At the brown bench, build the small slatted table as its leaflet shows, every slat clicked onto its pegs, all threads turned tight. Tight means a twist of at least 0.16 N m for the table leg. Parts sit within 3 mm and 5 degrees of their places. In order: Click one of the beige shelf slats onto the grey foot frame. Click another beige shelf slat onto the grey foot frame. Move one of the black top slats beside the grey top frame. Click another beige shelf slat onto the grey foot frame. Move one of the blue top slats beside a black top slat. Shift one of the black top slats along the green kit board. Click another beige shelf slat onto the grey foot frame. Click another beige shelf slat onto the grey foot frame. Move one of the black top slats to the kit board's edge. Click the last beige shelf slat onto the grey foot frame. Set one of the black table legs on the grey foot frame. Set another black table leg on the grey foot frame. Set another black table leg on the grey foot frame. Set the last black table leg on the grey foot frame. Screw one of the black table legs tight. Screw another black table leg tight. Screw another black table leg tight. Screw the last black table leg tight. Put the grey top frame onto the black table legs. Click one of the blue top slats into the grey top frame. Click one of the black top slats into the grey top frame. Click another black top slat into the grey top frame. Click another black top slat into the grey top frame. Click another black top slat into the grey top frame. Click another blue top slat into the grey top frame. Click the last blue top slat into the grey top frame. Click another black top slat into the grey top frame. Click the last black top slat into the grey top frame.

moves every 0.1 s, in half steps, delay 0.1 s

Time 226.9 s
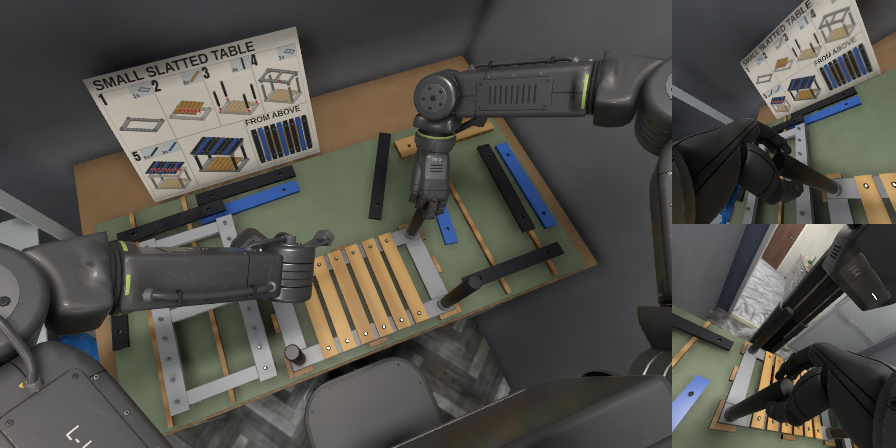C567 R542660324500600500499500400027t513519604i520558605m506559606r492534556l482533550e596583314 L467661298500600500574500433034t513484604i520438605m506437605r492466556l482467550e431571256

Rt500501500
R503500499
hold
hold
hold
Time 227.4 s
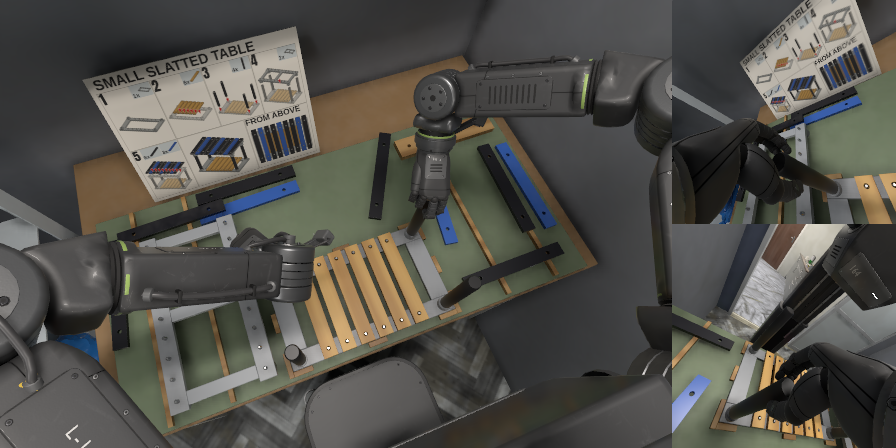C567 R543661324500600500499500400026t512520604i520558605m506559606r492534556l482533550e596583314 L467661298500600500574500433034t513484604i520438605m506437605r492466556l482467550e431571256

hold
R499500497t500503500i500497500m500497500 L501500498500502500500t500497500i500503500m500502500
R499502496500502500500t500505500i500495500m500494500 L501500498500504500500t500495500i500505500m500505500
R499504496500504500500t500505500i500495500 L501500498500506500500i500505500
R499502496500506500500t500499500i500494500m500494500 L501500498502506501500t500496500i500505500m500505500
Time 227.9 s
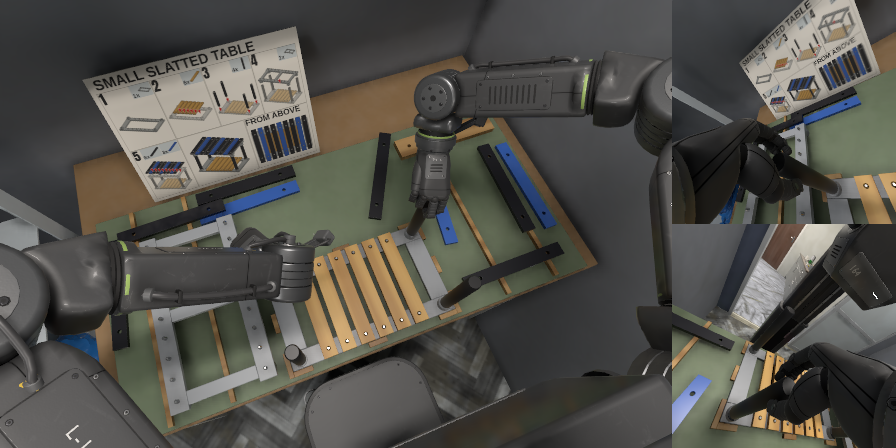C567 R543661325500600500499500400022t513521605i520556605m506556606r492534556l482533550e596583314 L467661298500600500574500432029t513482604i520440605m506439605r492466556l482467550e431571256

R501500496500506500500m500500499 L501498498502506501500t500496500i500505500m500505500
R501500498500514500500t501510498i499497499m499496498r500500499 L501498498500506500500t500496500i500505500m500505500
R500500500500550500500t502520495i498495498m499493497r500500497l500500498e532502493 L501498498500506500500t500501500i500501500m500502500
R498500499500590500500t502522493i498494497m499492497e570516483 L501500498500512500500t500493498i499504499m500503499r500500499
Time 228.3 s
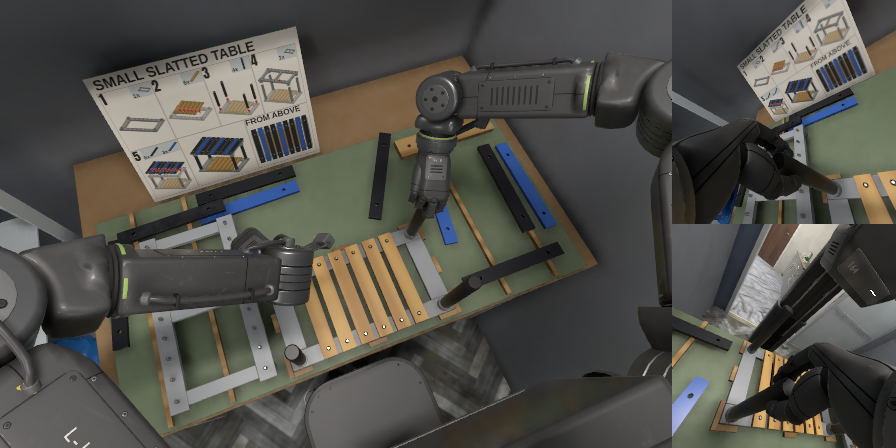C567 R543661324500600500495500400020t512520605i521552606m505554605r492534556l482533550e597584314 L467661298500600500571500430021t513478605i520445606m506445605r492466556l482467550e430571256

R499500497500622500500t502516495m500493497r500500497l500500498e607534469 L501500498500548500500t501484495i499507497m499506497r500500497l500500498
R499500497502636501500l500500498 L503500499500588500500t502478493i499510496m499508496e435522432
R498498499502640501500t501516495i499492498m500492497r500500498e611518451 L503498497500620500500i499509497l500500498e406552396
R498498499500640500500t501518495m500491497r500500498l501500498e598508448 L501498498501632498500i499509497m500509496r500500498l500500498e398572376
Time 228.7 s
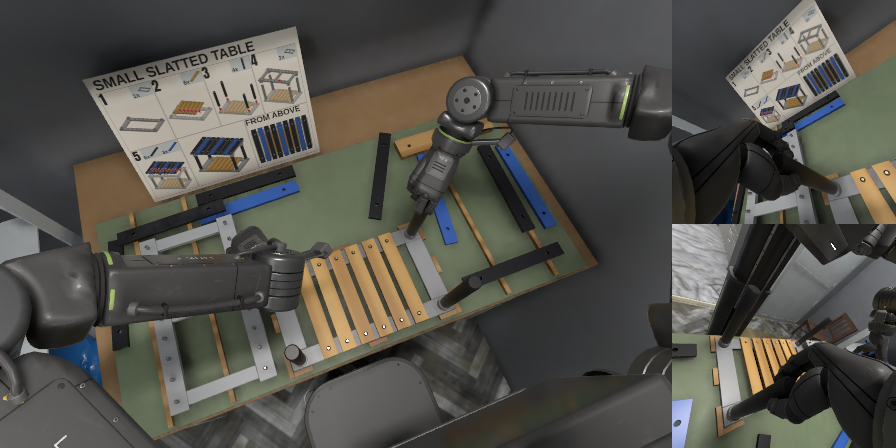C567 R543661324501600500441501419018t513523604i520553605m505554605r492533552l482533547e611587310 L467661298500600499554499416018t513477604i520447605m505446605r492466554l482467548e426570252

R498500499499634502500t502520494i498490497m500490496r500500498e584506452 L499498497503630499500r500500498e422566387
R499500502501626503500t502521493m499490496r500500498l500500498 L501498498503624499500r500500498l501499498e447544411
R502498501501612503500m499490496r500501498e538484471 L503498499503608499500t501481493r500500498e474518448
R500498500501594504500l500501498e525496479 L502498501503592499500
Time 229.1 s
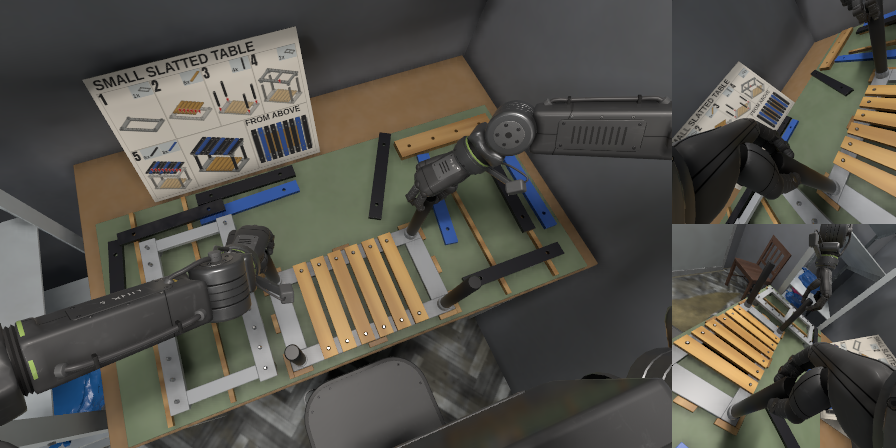C567 R542661325502600500401502484018t513523604i520553605m505554605r492533550l483533545e626587302 L467661297500600499484498401017t514476604i521447605m505445605r492466551l482466546e412581233

R500498500499580504500e526522482 L504498499501578498500i498510497r500500498l500500498e517450517
R500498500499572502500e522540487 L502498501502570501500e522454527
R502500501500576500500r499501499l500501499 L503498503502572501500e499514508
R502500501502586501500 L501498503502582501500i498508498m500509497r500499499l500499499e482574491
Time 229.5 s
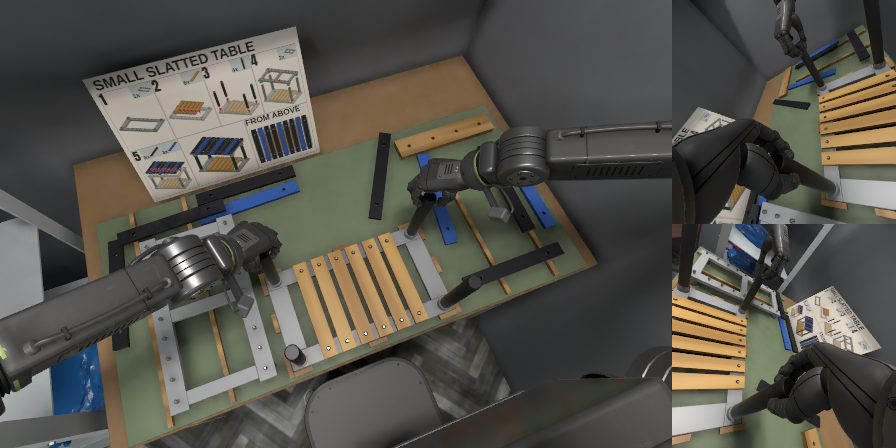C567 R542661325501600499406501533018t513523604i519553605m505553605r492534548l482534543e630588299 L467661297500600499439499421017t513476604i520448605m505445604r492466549l482466544e413576233

R501498503502598501500 L503496499501594498500
R501498503502612501500 L501496496499610497500
R503498503502624501500i499489496r500501499e439520544 L503498497499622497500t498479493r500499499
R503498503502626501500e416504557 L505498498499624497500
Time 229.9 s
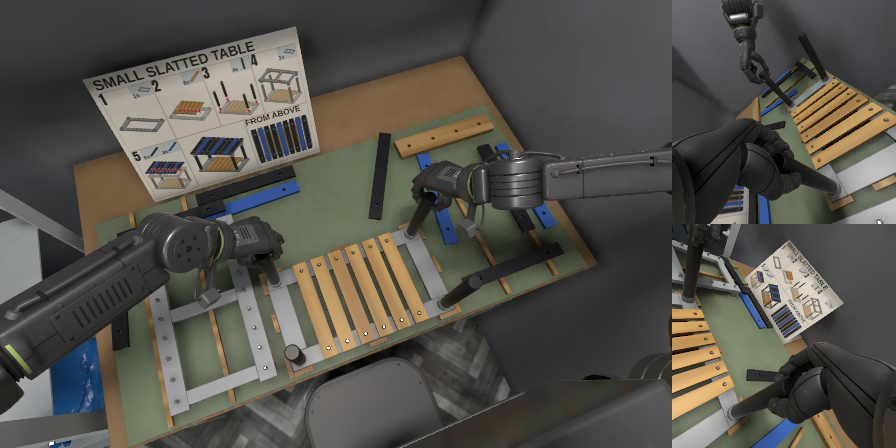C567 R542661325501600499435501576018t512523604i520553605m505554605r491535547l482535543e629594300 L467661298498600500409498460018t515477604i520447605m505446605r492466548l482465543e411587233

R500500500502618501500e387454565 L505498498499618496500e539524576
R502498501502602501500e366400560 L505496498501612498500
R506498502503570499500e391402541 L505498498500618500500t497480493i499509497r499499499e560490586
L504498495500616500500e567468590
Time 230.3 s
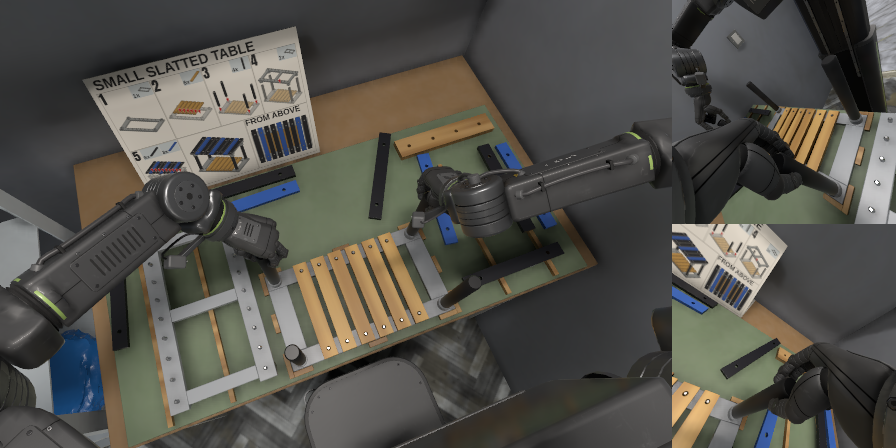C567 R542661325499600499497501600017t511523604i520552605m505554605r491536547l482535543e614590309 L467661297500600500403500525018t515477604i520447605m505447605r492465547l482465543e416593243

R506498500501516498500 L503496497497586501500
R506498500 L505496498497548501500
hold
hold
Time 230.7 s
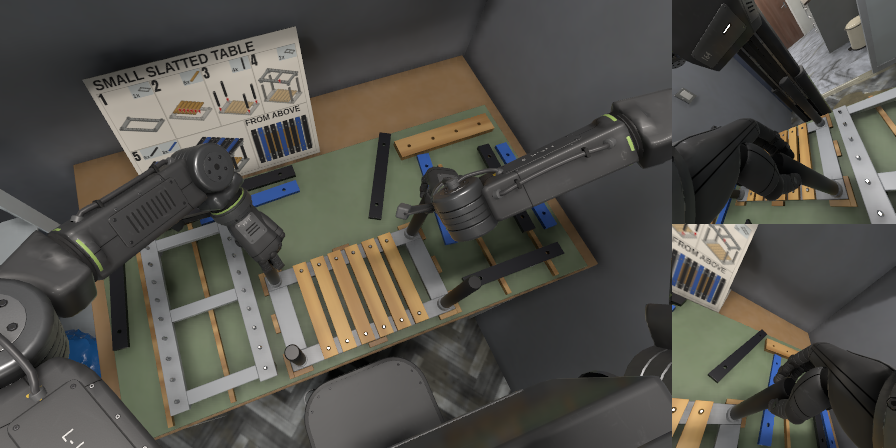C567 R542661325500600500514500599017t512523604i520552605m505553605r491536547l482535543e606582312 L467661297501600500429500570018t514477604i520448605m505446605r491464547l482465543e424589254

hold
R504498499500498500500t503521493i498492497 Lt497481494i498508497m500507497
R506496500500496500500t501510498i499496499m500496499e496486499 L506496496499498502500t498491498i499504499m500504499
R508496501498494499500t500499500i501500500m500501500e499480497 L506494496499494502500t501500500i501500500m500499500
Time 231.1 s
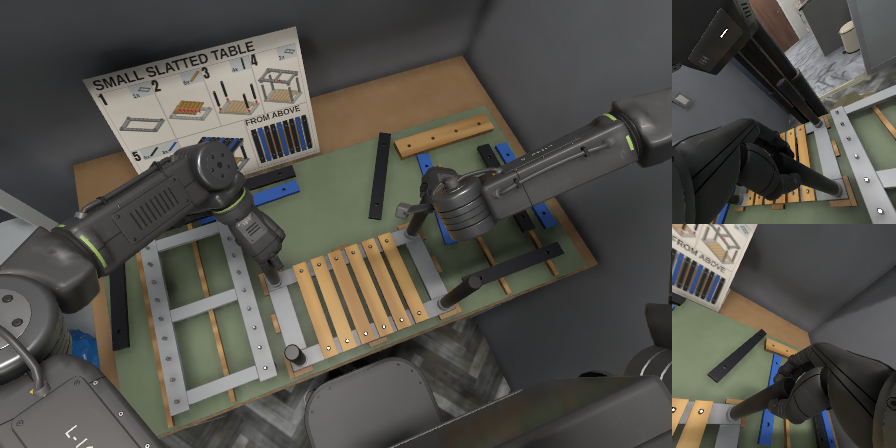C567 R542661325500600500514500599017t512523604i520552605m505553605r491536547l482535543e606582312 L467661297501600500430500572018t514477604i520448605m505446605r491464547l482465543e425588255

R508496503498492499500i500501500 L505494498499492502500t500501500i500499500
R508496501498484499500t500499500i500502500m500502500 L505496498499484502500t500501500i500498500m500498500
R504498499500448500500t499500500i500502500m500503500 L503496497499450502500t499501500i500498500m500498500
R501498498500408500500t499499499i500503500m500503500e592524463 L503498497499408502500i500498500m500497500e457498444
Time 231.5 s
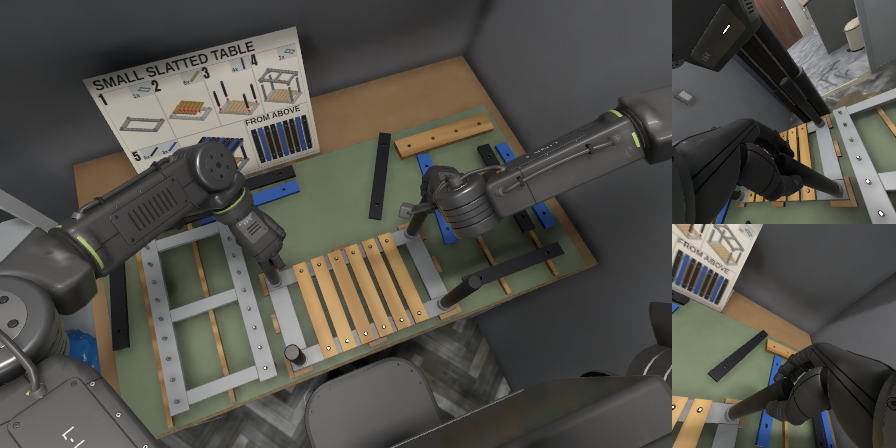C567 R543661325500600500509500600023t513519605i521553605m505555605r491536547l482535543e606579311 L467661297500600500427500568022t514480605i521446605m505445605r491464547l482465543e424588254

R499500496499376502500e625552443 L501498498500376500500t500501499m500498500
R501498496499364502500e628566434 L501498498500364500500t500500499m500499500e443496409
R504498495499362502500i500501500m500501500r500500501l500500501e598550440 L501498498501364498500
R503498497501366503500t500501500i500502500r500500503l500499503 L501498498501368498500t500499500i500498500r500500501l500501501e461492420
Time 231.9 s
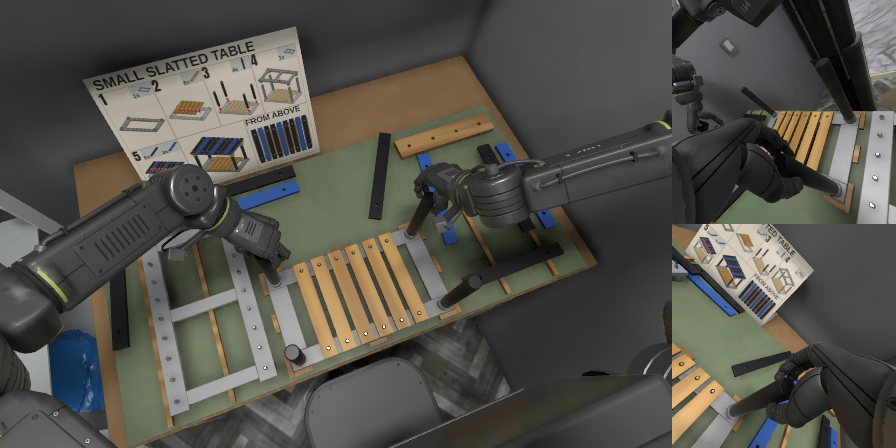C567 R543661325501600498453502588026t512518604i521556605m505557605r491536547l482535543e623585304 L467661298499600500401499516026t514481604i521444605m505442605r491464547l482465543e416587243

R501498498501378504500 L500498500501380498500e475484440
R497496503502394505500i499499500r500500502l500499503e498484499 L500498500501394498500r500500501
R497494503502406505500l500500501e496510505 L501498498501406498500t499500500m500499500r500500501l500500501e496460477
R497496501501410504500r500499501l501500501e495544507 L504498495501410498500i499499500r500502505l501501504e494488481
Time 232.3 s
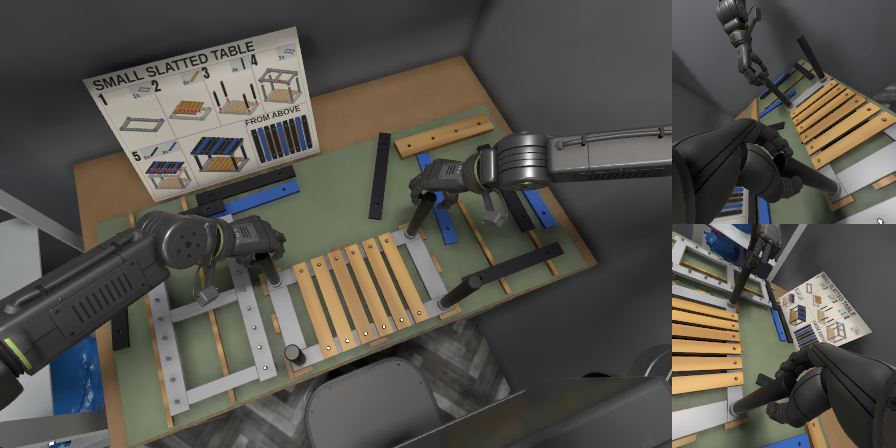C567 R543661325502600499406503535028t512519604i521559605m505559605r492536550l482534546e629585299 L467661298499600499415498448026t514480604i521442605m505442605r491464548l482466544e411584232

R501496496499408504500 L508498496501408498500m501499500l500500503e483542470
R499498496499404504500r500499501 L503496499503404499500r500501502l500501502
R498496493499392504500 L497496503504392501500r500500502l500500501
R498498495499378502500 L492496504504376501500l500500501
